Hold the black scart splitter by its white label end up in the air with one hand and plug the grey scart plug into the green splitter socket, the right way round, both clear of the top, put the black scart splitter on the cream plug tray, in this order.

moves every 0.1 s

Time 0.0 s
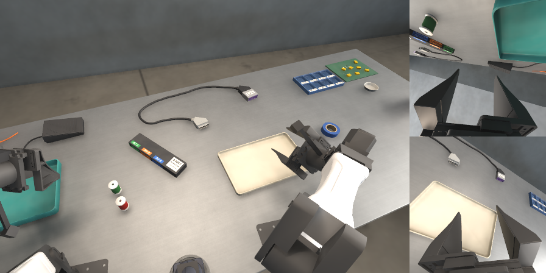C550 R555633356465558574559452565075 L393632327518562576402507517075

hold
R497500501500497498500 L503500502498499499500
R493500504500491495500 L509501505495498498500
R488500507500484490500 L515501509491498497500
R484500509500479487500 L520501512488497496500
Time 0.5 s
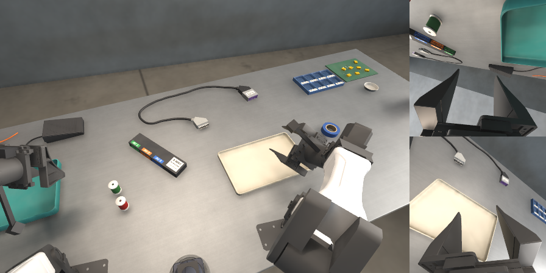C550 R552633357460561569547449572075 L396632329518567572402511515075

R481501511501476484500 L524501514486496495500
R480501513502474483500 L529502516484494494500
R479503515502473482500 L533503517482492495500
R479503517503472482500 L536503517482490496500
R479503519505472481500 L539503516483489498500
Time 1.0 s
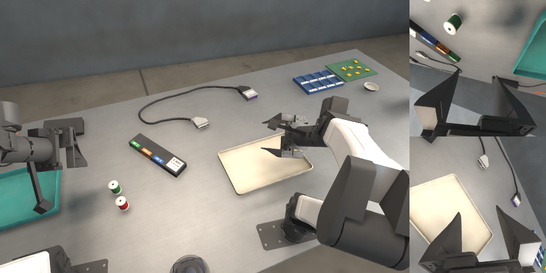C550 R543634361451571550501443582075 L410634336517582555402520500075

R478503521506472482500 L541503515484488499500
R477504521507472482500 L541503514486487500500
R477504523508472482500 L541503513488486501500
R475504523508472482500 L542503512490485502500
R474504523508472483500 L542503511491485503500
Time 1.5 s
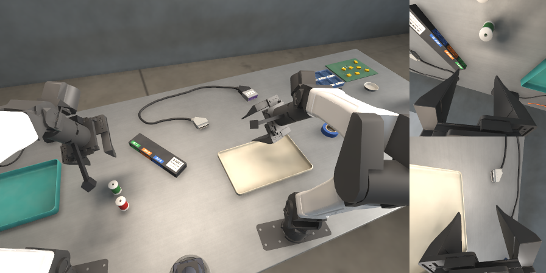C550 R533636370453581536453443567075 L428635342507591541404518477075

R473505522508472483500 L541504510492484504500
R473506522508472484500 L541504509494484505500
R471507522508472483500 L542505508495484505500
R470507523508472483500 L542506507497484505500
R470507522508472483500 L541508506498483505500
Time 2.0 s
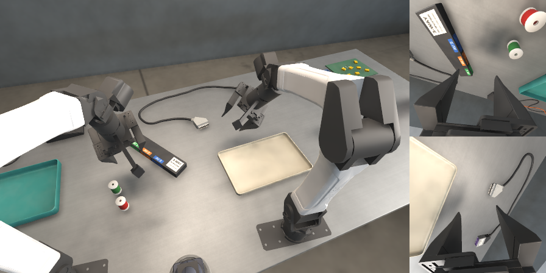C550 R521638379461588528418453533075 L445637345491594534412509453075

R470507522508472484500 L542509504499483506500
R470509521508472484500 L542511503500483506500
R469510521508472483500 L542512503501484507500
R469512520508472483500 L540513501502484507500
R470513520508472483500 L539514500502485507500
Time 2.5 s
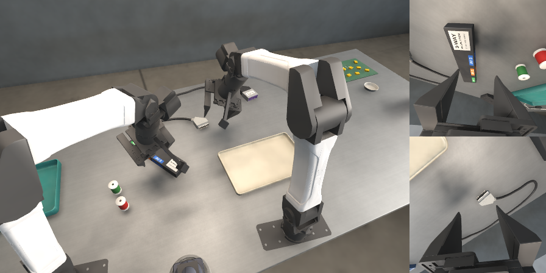C550 R508642389473593525404474491075 L463642346475592531426502433075

R472514518507473483500 L536515499503486506500
R473514517507474484500 L532515499503488506500
R476513514506477485500 L527513498503489505500
R480511512505480488500 L523511498502491505500
R486508508503486491500 L517508499502494503500
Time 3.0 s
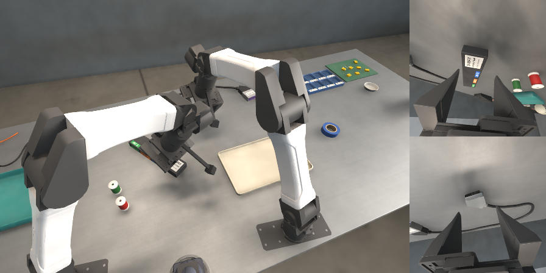C550 R498647395484595526410497456075 L475647345463588529438500422075

R492505505
L504502500
L501500500500499501500
L501501500
hold
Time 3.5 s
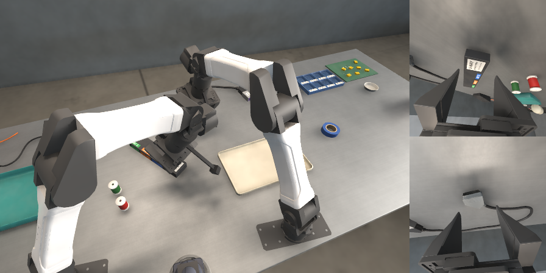C550 R497647396486596526412499453075 L477648345462588529440500420075

hold
R500502501500499499500 L500502500
R501507505499499498500 L499506502499501501500
R502513508498499496500 L498512504498501501500
R502518510497499496500 L497517506497501501500
R503521510498499496500 L494520507497501500500
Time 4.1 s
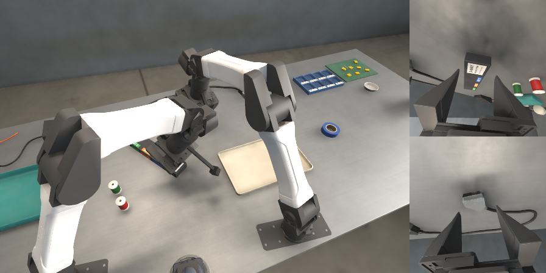C550 R497651399488597523412501452075 L477651347462588528439499421075

R503523509 L491521508497501500500
R501524508499500498500 L490521507
R499523507 L491520506
R499522506 L492518505
R500516505 L495512503
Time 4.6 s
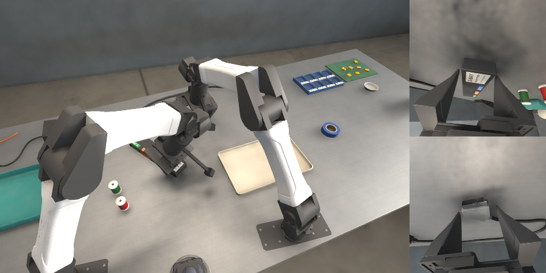C550 R497660401490597522412502452075 L473659350462589527438497421075

hold
hold
hold
hold
R502504501500500500460 L498504500500500501460
R502504501500500500460 L498504500500500501460
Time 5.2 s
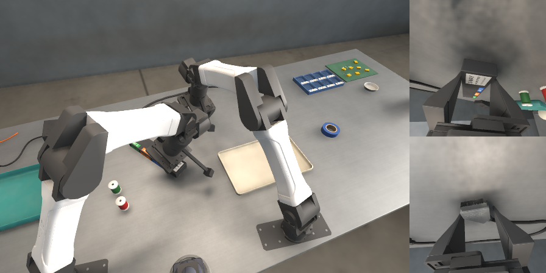C550 R496661402489597522413501452051 L473659350462589527438498421055

R503504500500500499460 L497503500499500501460
R504503501500500498490 L498503500499500501490
R505503501500500498490 L499503500499500501490
R505503501500500498490 L498503500500500501490
R505498501 L499497500
R505488501 L498488500
R505479501 L499480500500501501500
R506473502 L501473501500504500500
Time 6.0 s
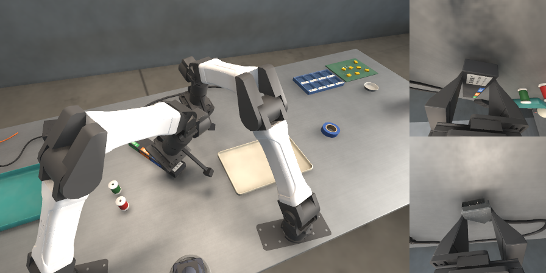C550 R497659401490597521413501451049 L473658349461588526438496422055

R508472503 L505471500501510499500
R510472503502499500500 L509470499502517499500
R512473504 L513471496503523499500
R513475505502498500500 L517472495503528499500
R514478506502498501500 L519476492503530499500
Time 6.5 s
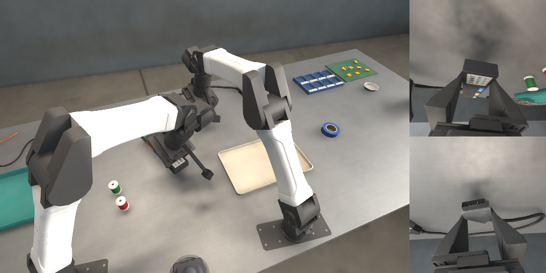C550 R501650401491597520413502450049 L477648348470589534420496440055

R516481506502497501500 L521480490503531499500
R516484506502497502500 L521484488503531500500
R516488506502497501500 L522486488503531499500
R515491505501497501500 L523487489503531499500
R515494505 L524489490504530498500
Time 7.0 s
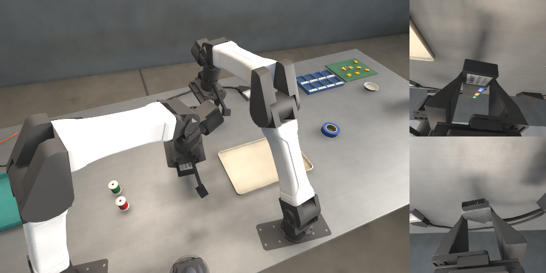C550 R508646403489597521416502446049 L486643341489589544402497482055

R514496504500497501500 L524490492504530498500
R515496503501497501500 L524492493504530498500
R514495502501497501500 L524493496504531498500
R515495500 L524493499504531498500
R515495498502498502500 L525493503503530497500
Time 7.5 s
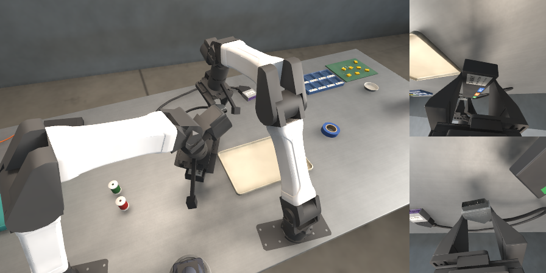C550 R514646404488597520418502443049 L495643337511589545404498528055

R516495495502497502500 L525492506503530497500
R517495491 L526493508503531497500
R518495487501497501500 L527493512504531497500
R518495483501497501500 L526494516504529497500
R518496481501497501500 L523493521504525496500
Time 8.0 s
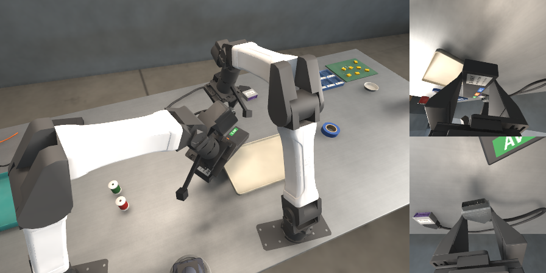C550 R521645400487597520420501440049 L503642338529589536423499564055

R516496481 L520492523503518496500
R514496482501499501500 L517492523503511496500
R511496485501499501500 L514492520503506497500
R508497489 L511492516
R505497494501499501500
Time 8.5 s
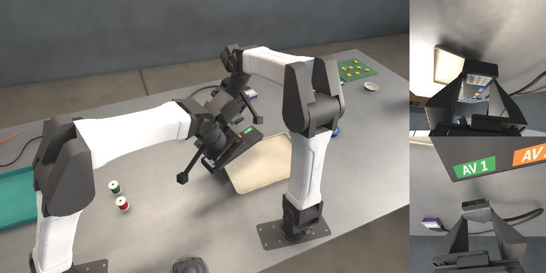C550 R527645391486597519422501437049 L509642345537588529439499579055

L506493508
hold
L505493506
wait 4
R502498493501500502500
R505498486500500504500
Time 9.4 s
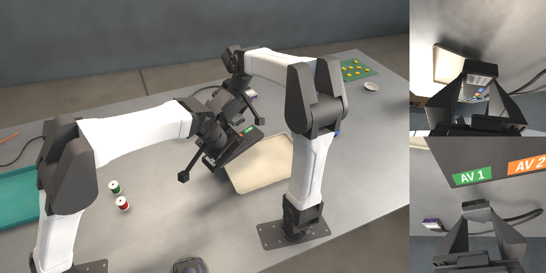C550 R528645390485597519422501437049 L509642345537588529439499579055

R507499481500500504500
R507499483500500504500
R504499488
hold
hold
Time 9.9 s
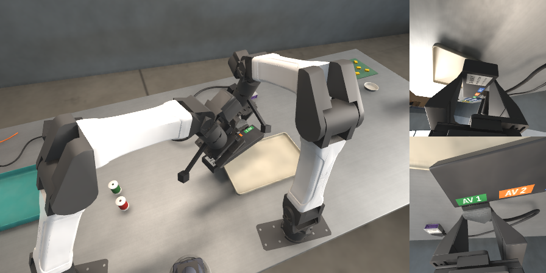C550 R530646383482597518422497437049 L509642345537588529439499579055

hold
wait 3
R500497498501499502500
R501497497501499503500
R502497496
R502497498500499502500
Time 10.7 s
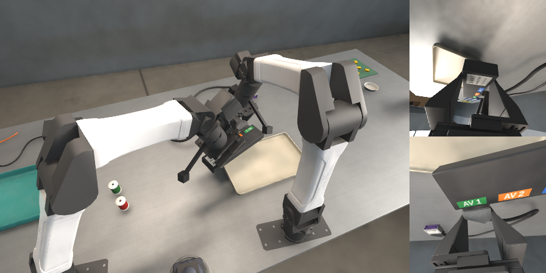C550 R531646382481597518423496437049 L509642345537588529439499579055

R502497498
R502497497500500501500 L503494507503499498500
R505499492498500499500 L497493515505496499500
R508501487496500497500 L490494522507492501500
R509501487495501497500 L489494523507491501500
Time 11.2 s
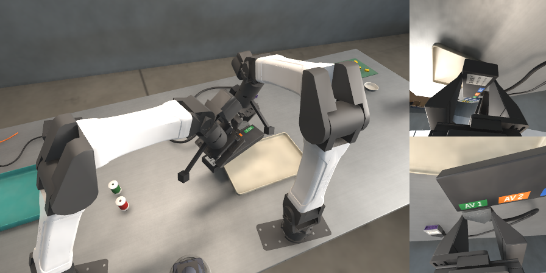C550 R532646381481597517423496436049 L509642346537588530438499579055

L489494523
R508501487
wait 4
R512502481492501495500 L482492530509488503500
R516503476490502493500 L475491537511484504500
R520504471487502492500 L468490544514480506500
R523504466485502490500 L461489551516476508500
R527505460483502489500 L454488557517473509500
R531505453481502487500 L448487562519470510500
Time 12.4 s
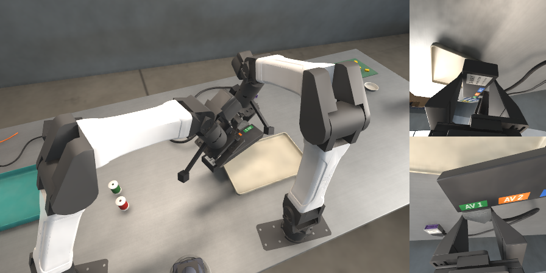C550 R532646381481597517423496437049 L508642347535588532437497578055

R535506447478502486500 L441485567521467511500
R540506440476502484500 L434484572523464513500
R543506435473502483500 L427483577524460514500
R546506430470502481500 L420481582526457516500
R549506425468503480500 L413478586528454517500
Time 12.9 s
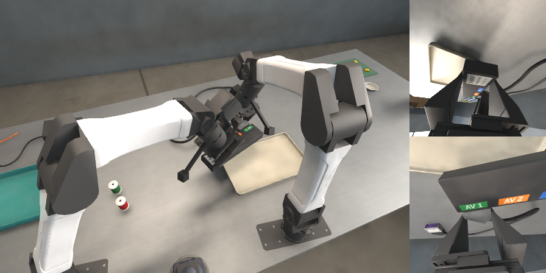C550 R533646381481597518423497436049 L507642349533588534436495576056

R551505420466502478500 L407476589530451518500
R554504413462499477500 L397474595532447519500
R558503406459497476500 L388471599535443520500
R560503406459502474500 L387471599535443520500
R561504406459509473500 L389471597534443520500
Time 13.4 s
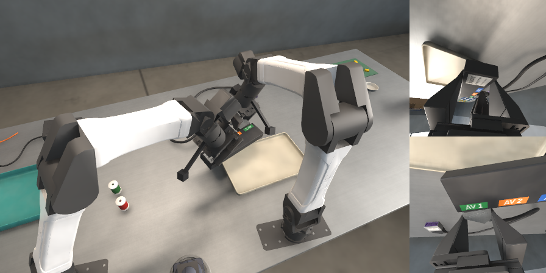C550 R533646382481596520423498436049 L505643351530588537434492574057

R562504405459514472500
R564504404459516471500
R563503404458509472500 L393469593
R559502406459500474500 L396469592533446518500
R553503413462498477500 L411473582529451515500
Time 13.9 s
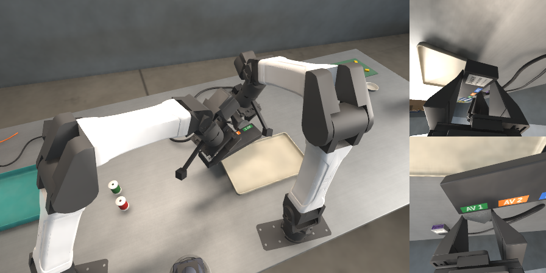C550 R533646382482596521418497443049 L504643351529588537434491574058

R548504422466499479500 L426477573525458512500
R542504432470500482500 L440480563521464509500
R535505441474500485500 L454483553517471506500
R529504451479500487500 L467486542513477504500
R523503460483499490500 L479488531509484501500
R516502470487499493500 L492489519506490498500
R510500478491499495500 L502491510503495496500
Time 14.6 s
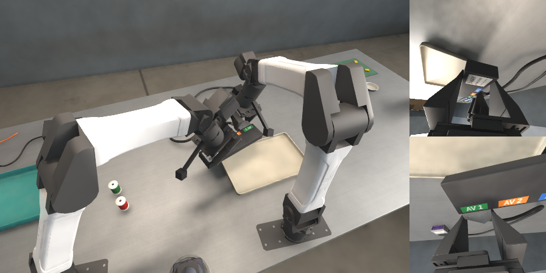C550 R533646381482596520418497442049 L506643349532588534436494576057

R509499481492499496500 L502491509503496497500
R509499483
R507499483493499497500 L499491513
L498491514
hold
hold
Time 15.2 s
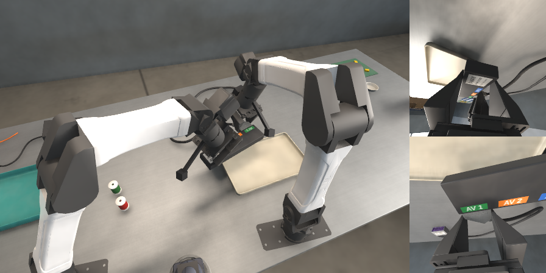C550 R534646380483597519419497442049 L507642348534588532437496577057

R500496494499498501500 L508492502502500496500
R495494501504497504500 L518493491499506494500
R492492506506497506500 L522493484497509492500
R490491510506498506500 L522493485497509493500
R493493506503498504500 L515493493499504495500
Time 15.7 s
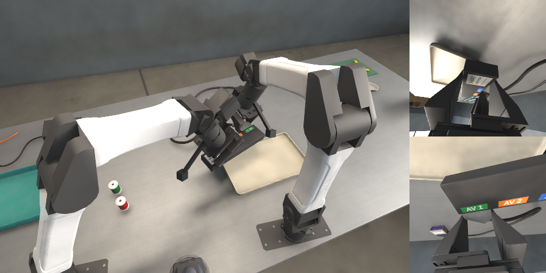C550 R533646380481596520420497439049 L509642346537588529440499580056

R498495501501499503500 L508493502502500497500
R498495500501499502500 L506493503503499497500
L506493503
hold
hold
hold
R497495500501499502526
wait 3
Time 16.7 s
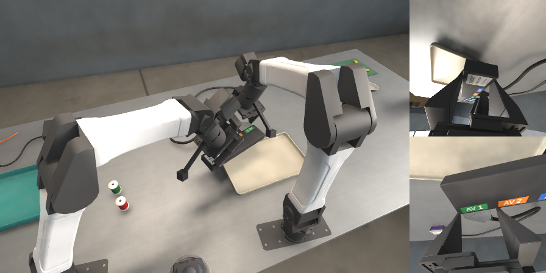C550 R533646380481596520421497439075 L509642346537588529439499579056

hold
hold
R499490499
R502479496
R509470495
R520464495500501501500
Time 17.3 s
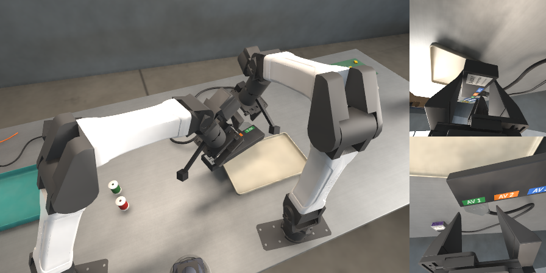C550 R535639379479596520421496439075 L509642346537588529439499579056

R531466496499502501500 L512493502502501497500
R539471496499502501500 L521494500502504497500
R540478497499502501500 L535494499503508496500
R536482498499501501500 L549492498504512494500
R526487499 L558491497504515493500
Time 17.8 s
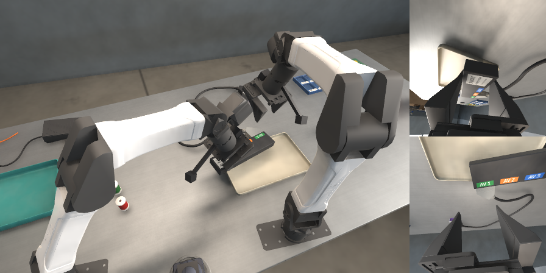C550 R550629377479596519419494441075 L518645343538589524447500585056

R514491500500500501500 L563492495504517492500
R506496500 L558497495504516492500
L548503495504513492500
L534504498504509493500
L522498501
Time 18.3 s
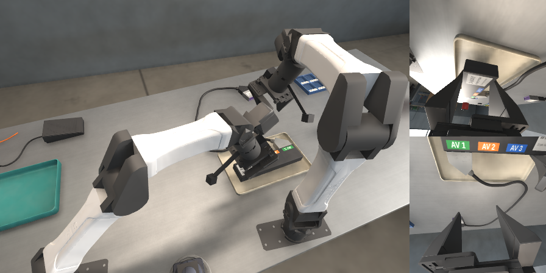C550 R553628377479596519419494442075 L534650339545588517462502593056

L516491504
hold
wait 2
L514491505504503493500
L514497504
L514503503
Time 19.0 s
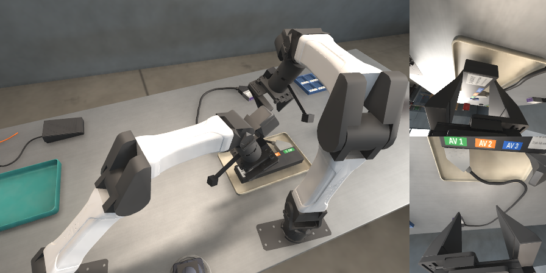C550 R553628377479596519419494442075 L535652340546587517463501593056

L511505503503503494500
L512501503
L512500500503503494500
hold
L509494501
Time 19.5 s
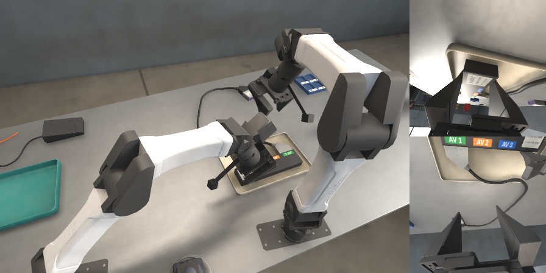C550 R553628377479596519419494442075 L536656340547586518464501593056

hold
hold
L509493500502503496516
hold
hold
hold
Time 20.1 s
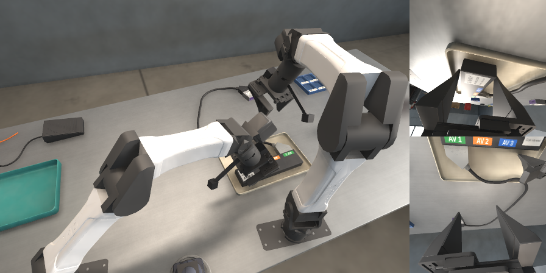C550 R553628377479596519419494442075 L536656340548586518465500594072

hold
hold
hold
hold
L503490498
L498482497
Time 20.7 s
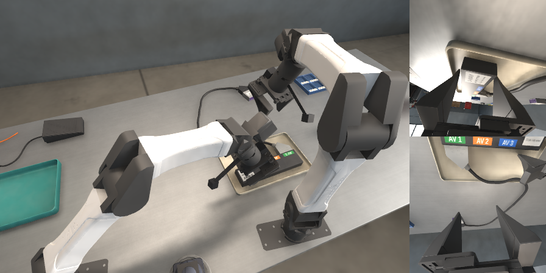C550 R553628377479596519419494442075 L536656340549585518465500594072

L492474495
L486467493
L477463493
L470462495
L466465498
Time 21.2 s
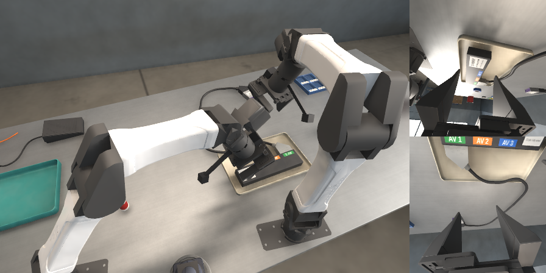C550 R553628377479596519419494442075 L528641338551584518467500594072

L466469499
L473477499
L484486498
hold
hold
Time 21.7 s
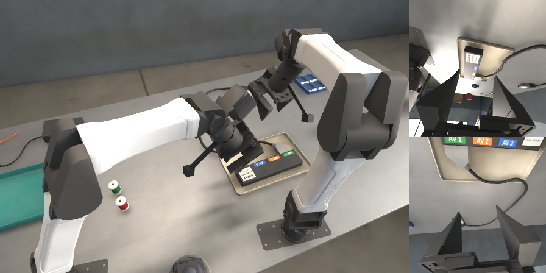C550 R553628377479596519419494442075 L520634338551584518466500594072

hold
hold
hold
hold
hold
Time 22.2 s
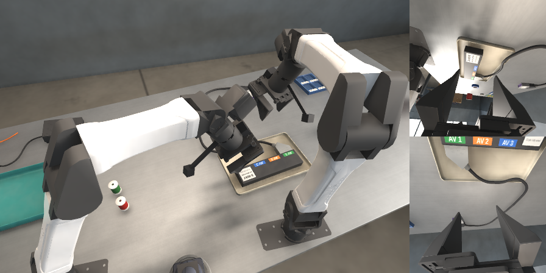C550 R553628377479596519419494442075 L520634338551584518466500594072

hold
hold
hold
hold
hold
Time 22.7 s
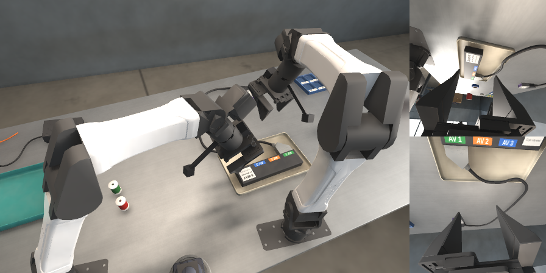C550 R553628377479596519419494442075 L520634338551584518466500594072

done
